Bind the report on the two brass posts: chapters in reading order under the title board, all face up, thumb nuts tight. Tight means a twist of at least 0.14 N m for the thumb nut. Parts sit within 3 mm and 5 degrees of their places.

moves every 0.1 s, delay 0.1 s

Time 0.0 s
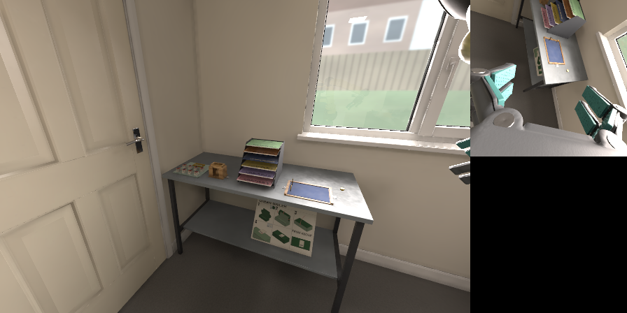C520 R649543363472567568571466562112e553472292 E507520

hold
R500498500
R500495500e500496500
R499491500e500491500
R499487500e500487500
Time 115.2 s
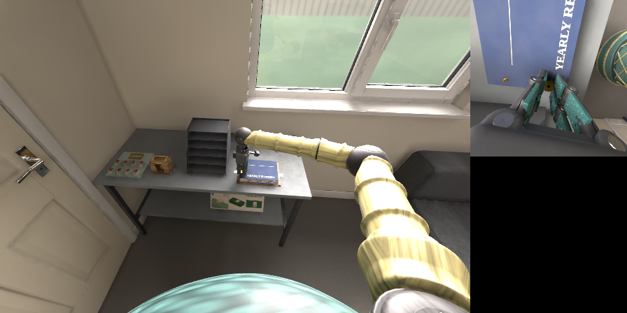C543 R511686425500600501473501404017e610607361 E489543

R499501500500500500513
hold
hold
hold
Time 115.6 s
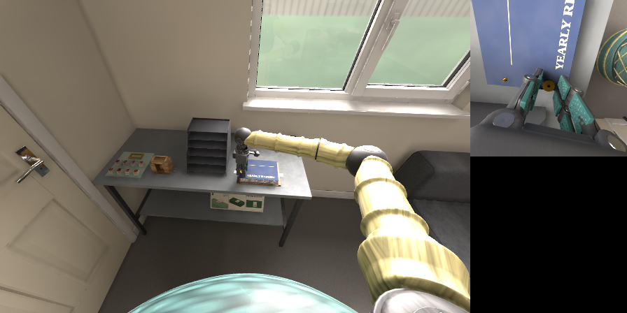C543 R510686424500600500472501404030e610607361 E489543

R500499500500498500500
R500499500500491500500
R500498500500482500500
R500498499500467500500e501498500
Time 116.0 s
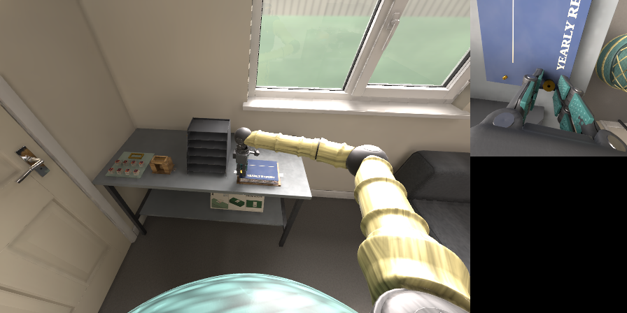C543 R511686424500600500486500401030e610607361 E489543

R500499499500454500500
R500500500500450500500
R500499500500449500500
R499500499500449500500e500495501
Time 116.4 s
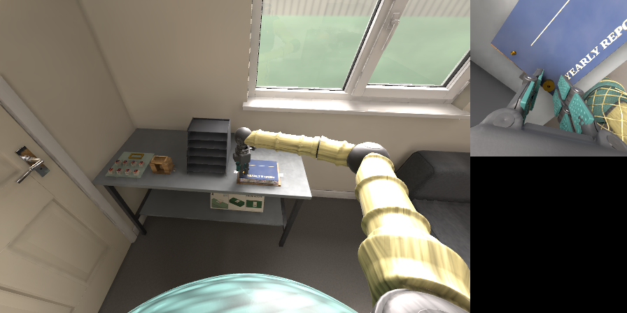C543 R511685424500600500555500417030e610604362 E489543

R499500500500449500500
R500499500500449500500
R500499500500449500500e500496501
R500500499500449500500
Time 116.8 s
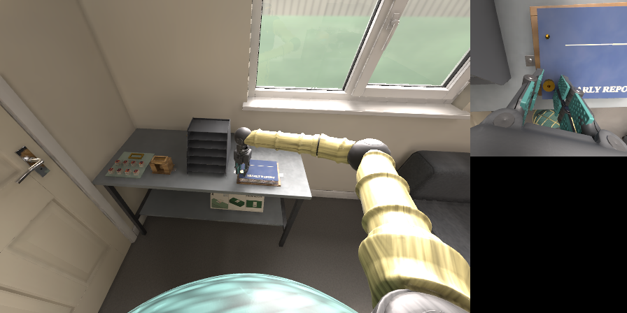C543 R511686424500600500598500478030e610602362 E489543

R500500500500448500500
R500499500500448500500e500495501
R499499500500449500500
R500500500500449500500
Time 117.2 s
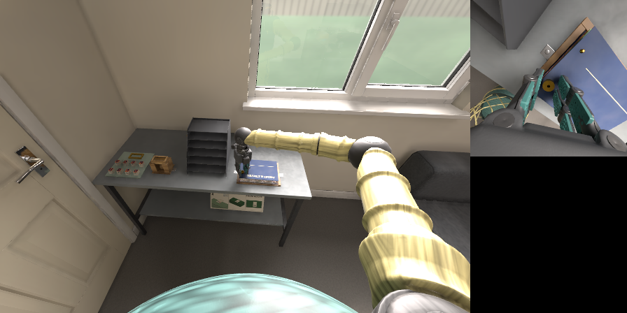C543 R511686424500600500585500553030e610599363 E489543

R500499500500449500500e500496501
R500500499500449500500
R499499499500449500500
R499499500500449500500e499495501
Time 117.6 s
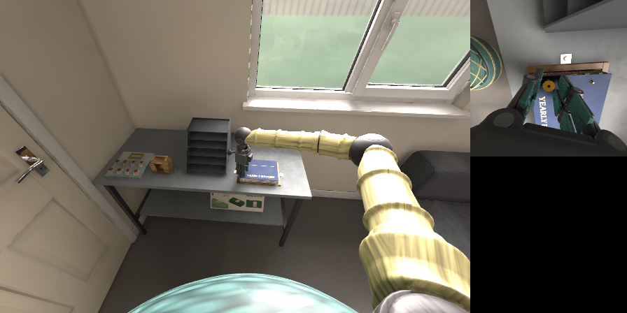C543 R511685424500600501523499597030e610596363 E489543

R500500500499449500500
R500500500500449500500
R500500500500449500500e501497500
R500499499500449500500
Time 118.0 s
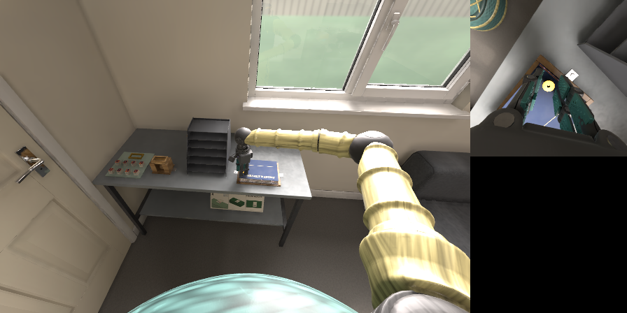C543 R511686424500600500449500586030e609595364 E489543

R500500499500449500500
R499499500500448500500e499496501
R499500500500448500500
R499500500500449500500
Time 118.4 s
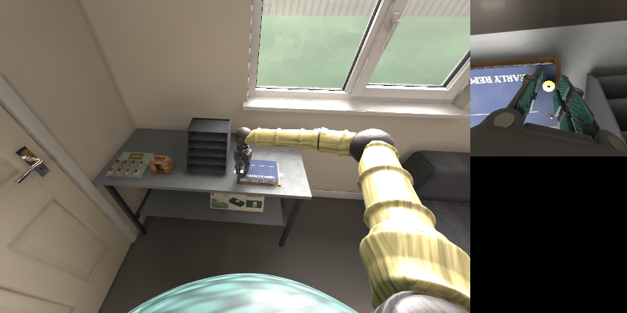C543 R511686424500600500403500525030e609593364 E489543

R500499500500449500500e499497501
R500499500500450500500
R500499500500466500500
R499499500500487500500
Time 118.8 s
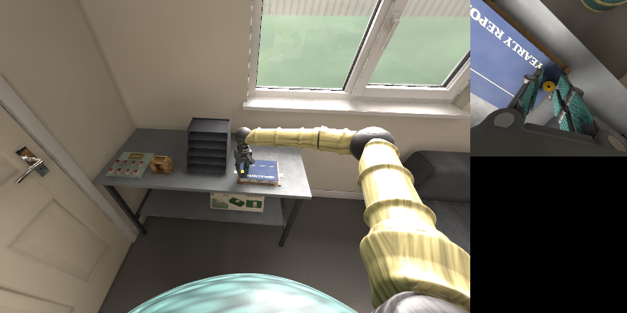C543 R511685424500600500408500460030e609592365 E489543

R499500499
hold
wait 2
R500500500500500500470
hold
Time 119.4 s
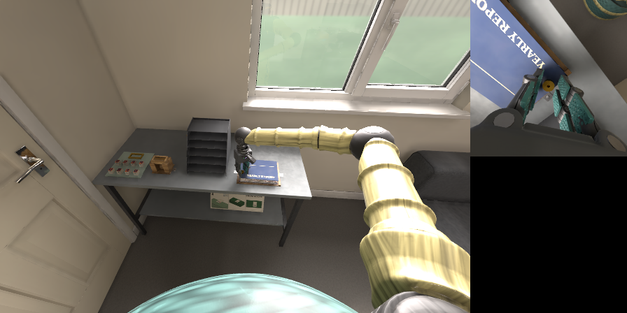C543 R511685424500600500409500458030e609592365 E489543

hold
hold
R500500499500503500500
R500500499500510500500
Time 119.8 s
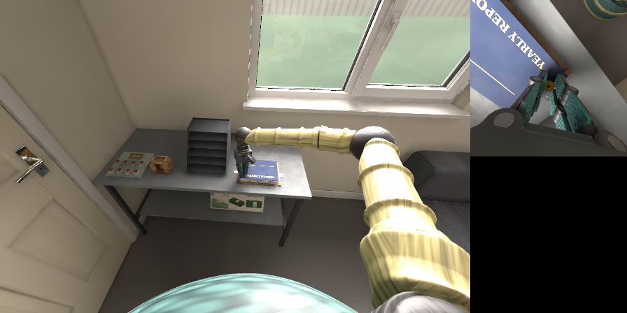C543 R511685424500600500409500459017e609592365 E489543

R500501499500521500500e501505499
R499501500500536500500
R499501500500547500500
R499501500500551500500e500506499
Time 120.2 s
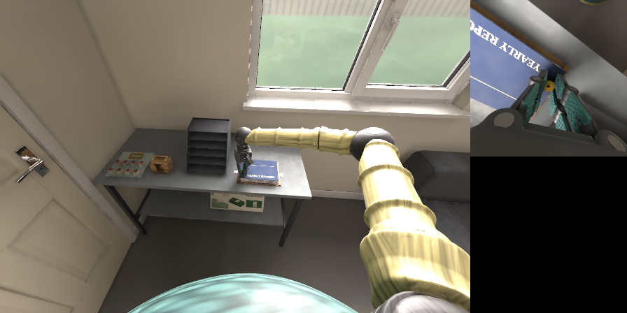C543 R511685425500600500400500498017e609592365 E489543

R500501500500551500500
R500501500500551500500
R500501500500552500500e501504499
R499501500499552500500
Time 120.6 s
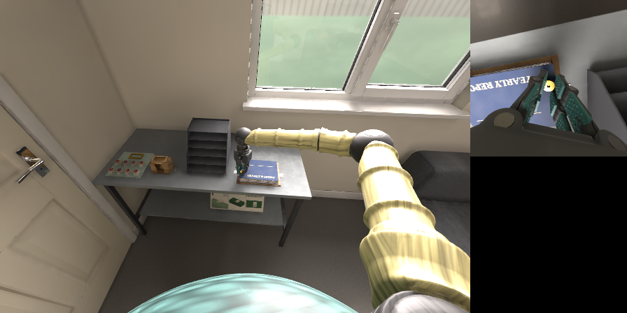C543 R511686425500600501427500568016e609595364 E489543

R499501500499552500500e500507499
R499501500500551500500
R499501500500551500500
R499501500500552500500e500506499
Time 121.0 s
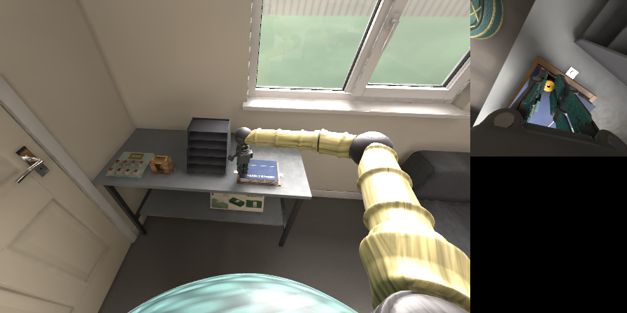C543 R511685424500600500495500600016e609596364 E489543

R499501500500552500500
R499501500500551500500e501507498
R499501500500551500500
R499501500499552500500
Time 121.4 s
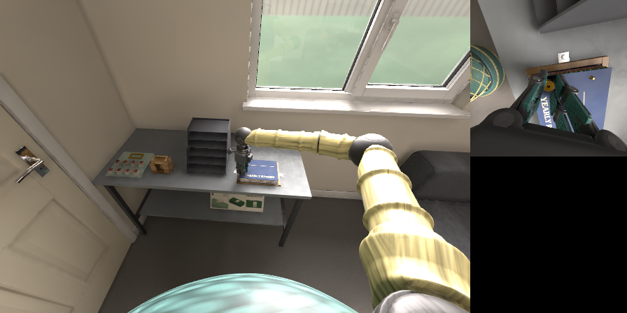C543 R511686425500600500566500575016e610599363 E489543

R499501500499552500500e499508499
R499501500500551500500
R499501500500551500500
R499501500500552500500e501506498
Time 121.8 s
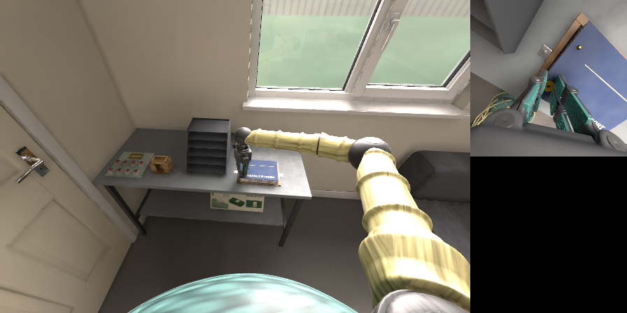C543 R511686424500600500600500508016e610601363 E489543

R499501500500551500500
R499501500500551500500e500508498
R499501500500552500500
R499501500500552500500
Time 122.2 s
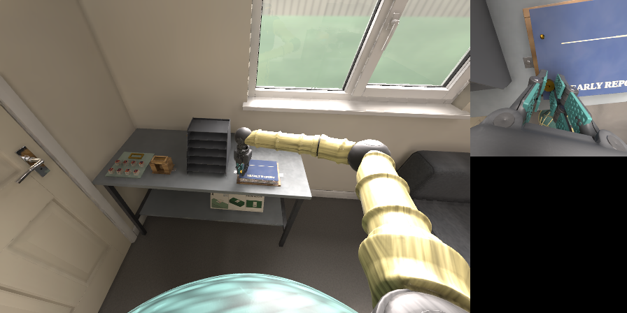C543 R511686425500600500577500436016e610604362 E489543

R499501500500551500500e499508499
R499501500500551500500
R499501500499552500500
R499501500499548500500e499508498
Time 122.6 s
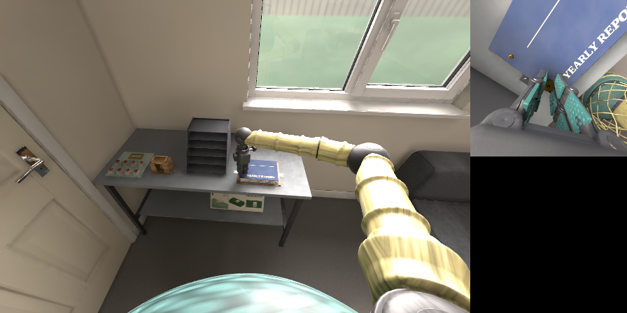C543 R511686425500600501510501401016e610606361 E489543

R499501500500530500500
R499501500500511500500
hold
hold
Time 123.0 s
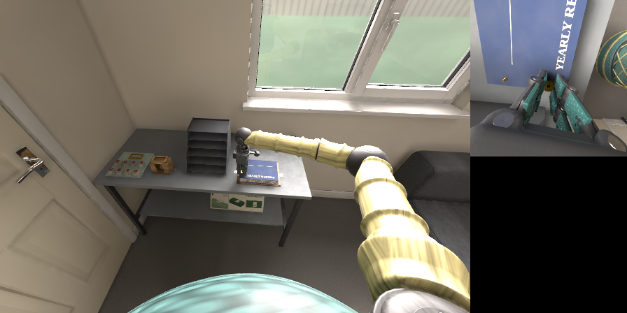C543 R511686425500600500474500404016e610608361 E489543

R499501500500500500513
hold
hold
hold
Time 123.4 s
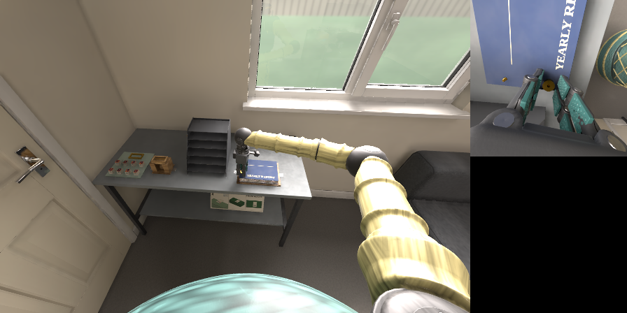C543 R511686424500600500474500404030e610608361 E489543

R500499500500496500500
R500498500500488500500
R499498500500475500500
R499499500500461500500e500496501
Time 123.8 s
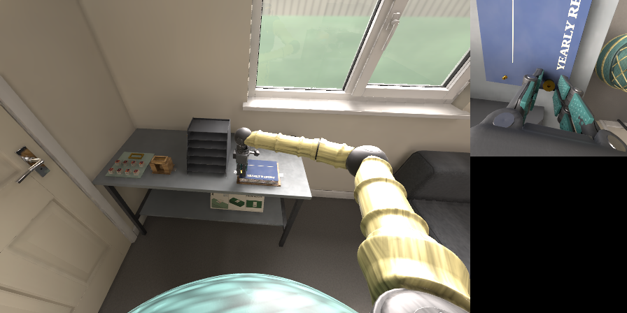C543 R511686425500600500486500401030e610607361 E489543

R500499500500452500500
R500500499500448500500
R500499500500448500500e501494501
R500500499500448500500
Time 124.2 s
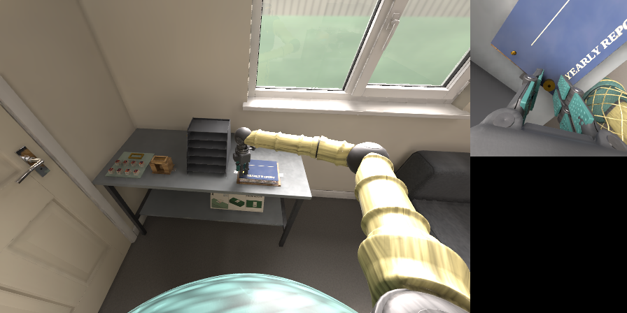C543 R510686424500600500555500417030e610604362 E489543

R500499500500448500500
R500499500500448501500e500495501
R499500499500449501500
R500500500500449500500
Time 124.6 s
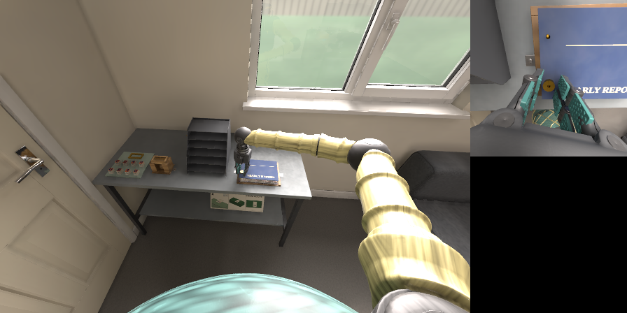C543 R511686424500600500598500480030e610602362 E489543

R500499500501448500500e500496501
R500499500500448500500
R500500499500448500500
R499499500500448500500e500495501
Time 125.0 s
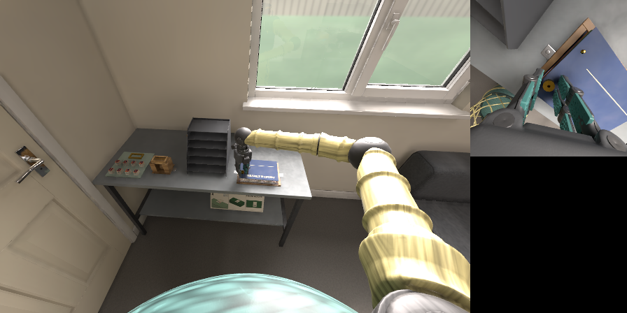C543 R511686425500600500584500555030e610599363 E489543

R499500499500448500500
R500500500500448500500
R500499500500448500500e499497501
R500500499500449500500
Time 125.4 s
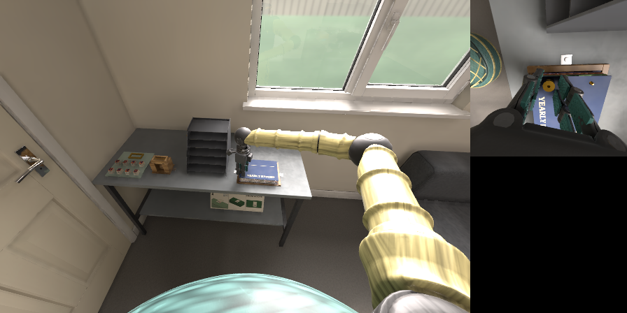C543 R511685424500600500530500595030e609597364 E489543

R500500499500448500500
R500499500500448500500
R499499500500448500500e499497501
R499500500500448500500
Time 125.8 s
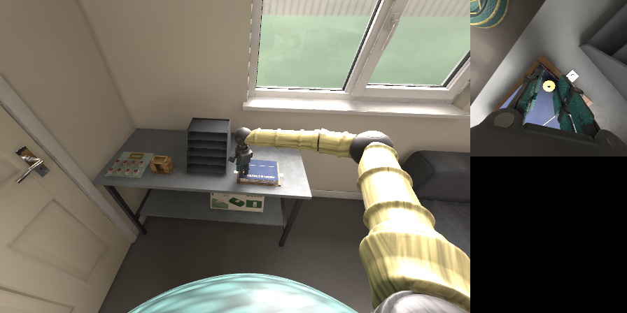C543 R511685424500600500446500584030e609595364 E489543

R500500500500448500500
R500499500500448500500e499497501
R499499499500449500500
R500500499500449500500
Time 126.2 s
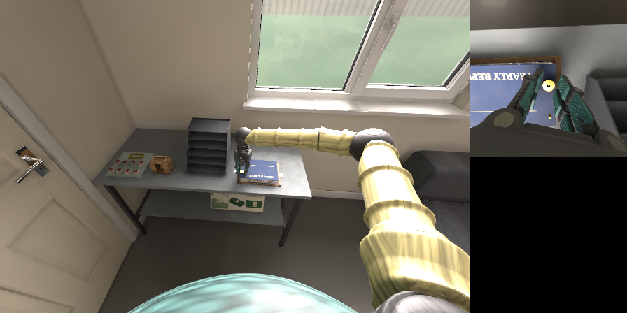C543 R511685424500600500405500530030e609593364 E489543

R500500500500460500500e500499500
R500499500500480500500
hold
hold
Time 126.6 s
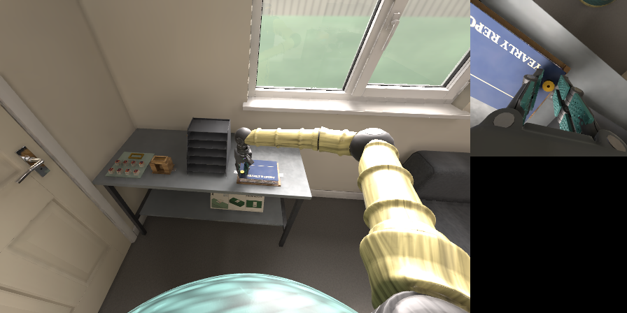C543 R511686424500600500403500475030e609593364 E489543

hold
R499500500500500500470
hold
hold
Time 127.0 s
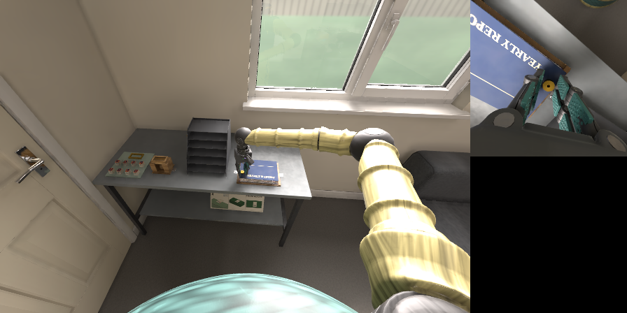C543 R511686424500600500403500475020e609593364 E489543

hold
R500500499500505500500
R500500499500512500500
R500501499500524500500
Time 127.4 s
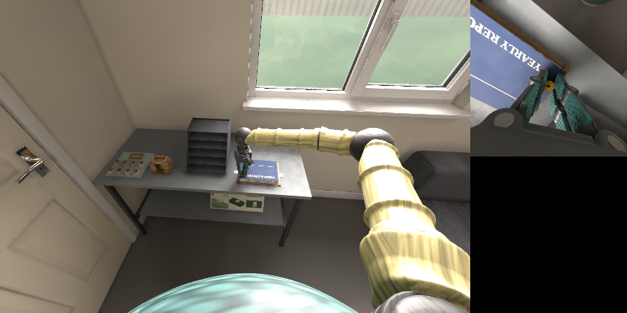C543 R511686424500600500401500483017e609593364 E489543

R500501500500539500500
R499501500500549500500e499505500
R499501500500552500500
R500501500499552500500e502506498
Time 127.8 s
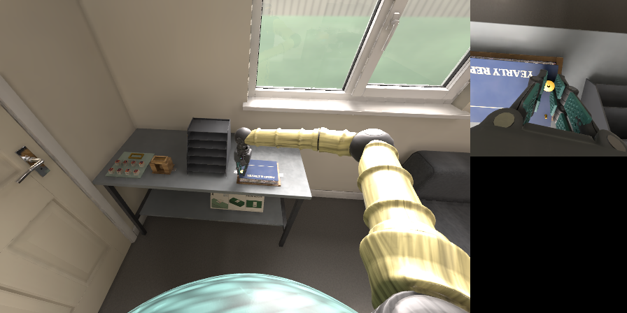C543 R511686424500600501412500548017e609594364 E489543

R500501500499552500500
R499501500500552500500
R499501500500552500500e500506499
R499501500500552500500
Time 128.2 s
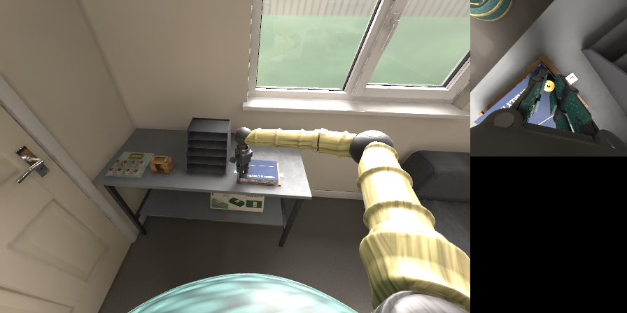C543 R511686425500600500462500593017e609595364 E489543

R499501500500552500500
R499501500500552500500e500506499
R499501500500552500500
R499501500500552500500e501508498
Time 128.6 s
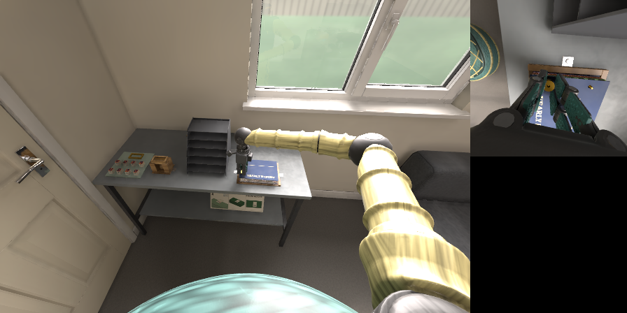C543 R511686425500600500548500588017e609598363 E489543

R499501500500552500500
R499501500500552500500
R499501500500552500500e499508499
R499501500500552500500
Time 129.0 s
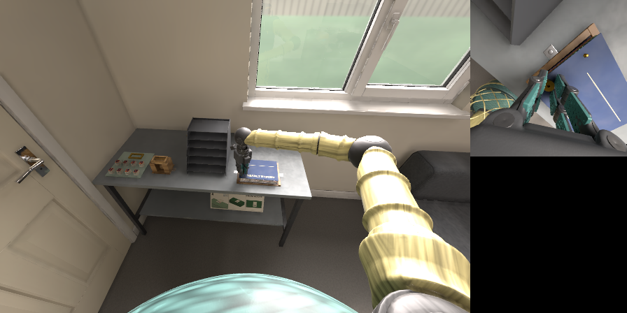C543 R511686425500600500596500529017e610600363 E489543

R499501500500552500500
R499501500500552500500
R499501500500552500500e500508498
R499501500500552500500
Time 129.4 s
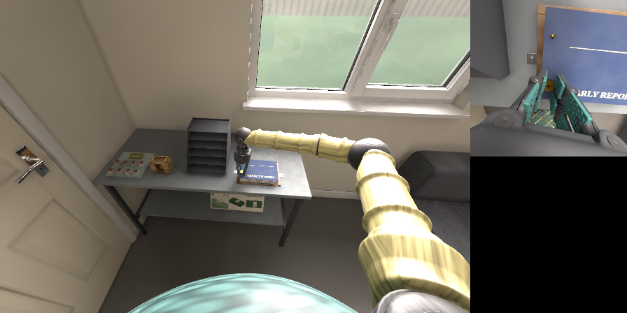C543 R511686425500600500588500453017e610603362 E489543

R499501500500552500500
R499501500500552500500e500509498
R499501500500552500500
R499501500500553500500
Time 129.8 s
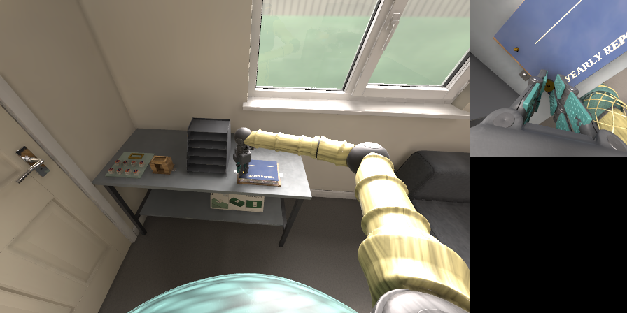C543 R511686425500600500529500404017e610605361 E489543

R499501500500553500500e500508498
R499501500500541500500
R499501500500519500500
R499501500500505500500
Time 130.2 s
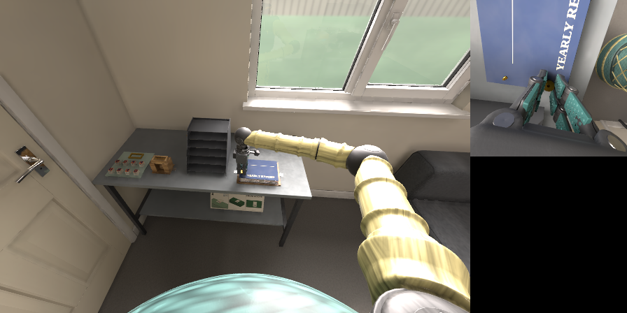C543 R511686425500600500474500404017e610607361 E489543

hold
hold
R499501500500500501513
hold
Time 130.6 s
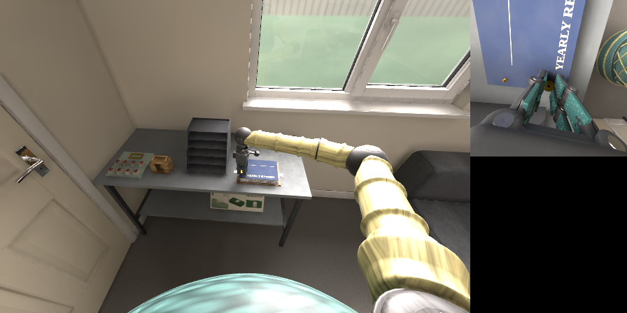C543 R511686425500600500473500404017e610607361 E489543

R499501500
hold
R500499500500495500500
R500498500500488500500
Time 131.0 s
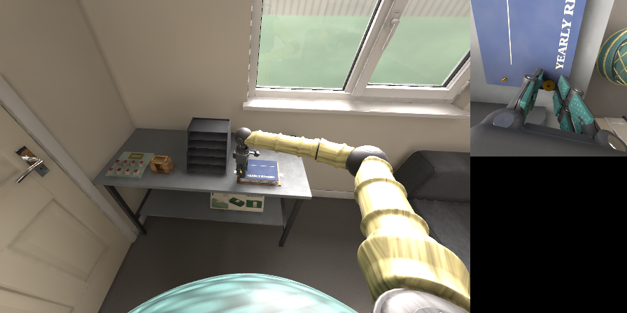C543 R510686425500600500475500403030e610607361 E489543

R500498500500476500500
R499499499500461500500e500495501
R500499499500451500500
R500500500500449500500
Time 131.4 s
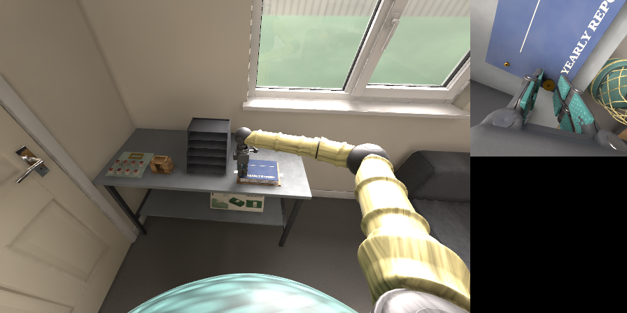C543 R510686424500600500518500402030e610606361 E489543

R500499500501449500500e499495502
R499500500501448500500
R500499500500448500500
R500499500500448500500e500495501
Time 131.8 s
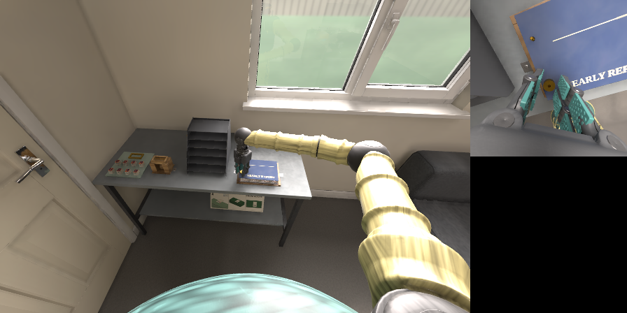C543 R510686425500600500587500451030e610602362 E489543

R500500499500449500500
R500500499500449500500
R499499500500448500500e500495501
R499499500500448500500
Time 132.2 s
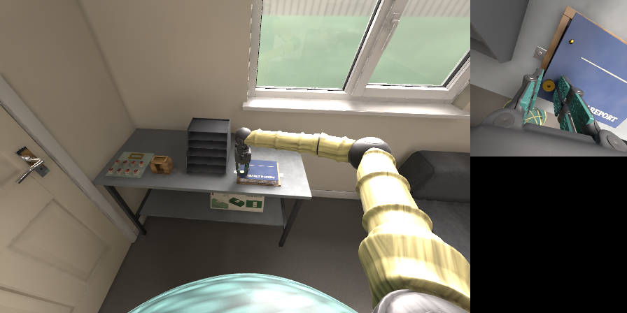C543 R511686424500600500596500527030e610600363 E489543

R500500500500449500500
R500500500500448500500e501496500
R500500499500448500500
R500499500500449500500
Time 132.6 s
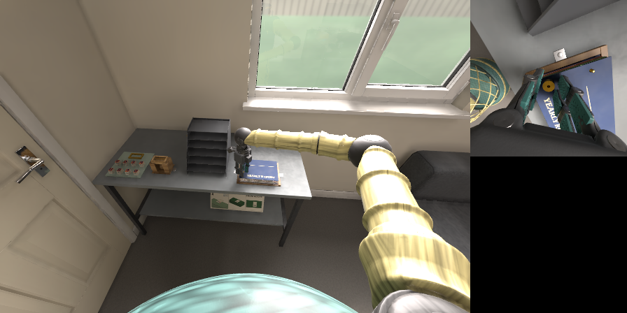C543 R511686424500600500550500587030e609598363 E489543

R499499500500449500500e501496500
R499500499500448500500
R500500499500448500500
R500499500500448500500e501496500
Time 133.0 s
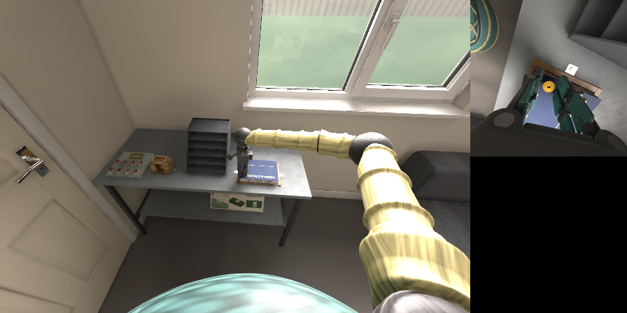C543 R511686424500600500474500597030e609596364 E489543

R500499500500449500500
R500500500500449500500
R500499500500448500500e499497501
R499500499500448500500
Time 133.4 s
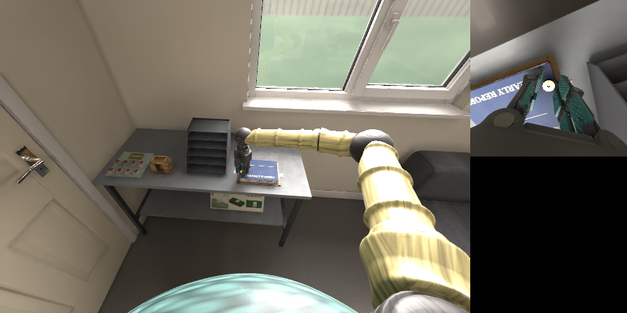C543 R511686424500600500414500551030e609594364 E489543

R500500499500449500500
R500499500500457500500
R500500500500476500500
hold
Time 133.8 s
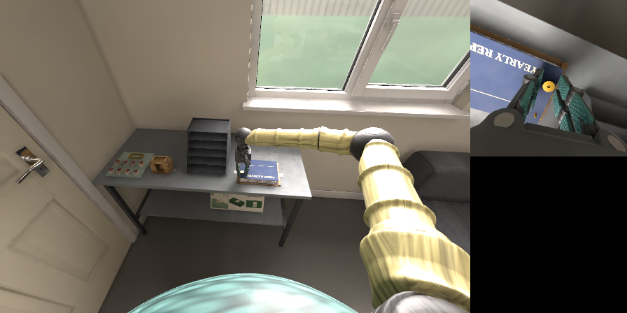C543 R511686424500600500400500494030e609592365 E489543

R499499500
hold
R499499500500500500470
hold
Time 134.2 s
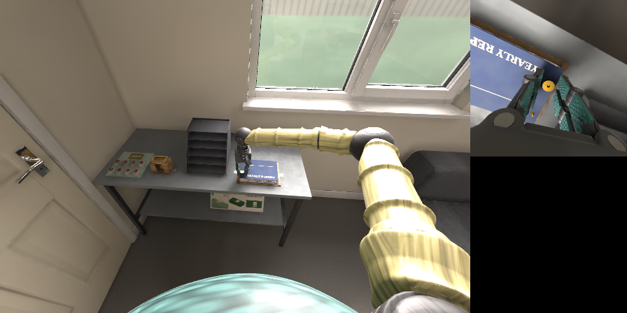C543 R511686424500600500400500493029e609592365 E489543

hold
hold
R500500499500503500500e501505499
R500501499500510500500
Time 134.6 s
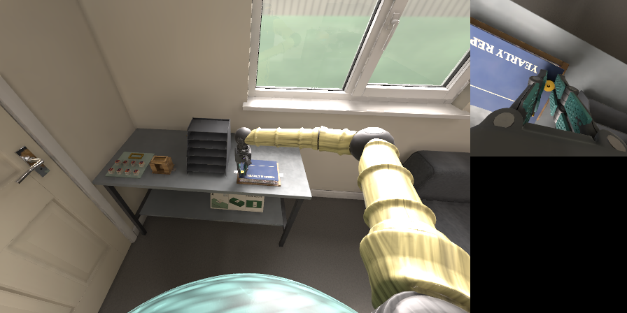C543 R511686424500600500400500495017e609593364 E489543

R500501499500521500500
R500501499500536499500
R499501500500547499500e500505499
R499501500499551500500
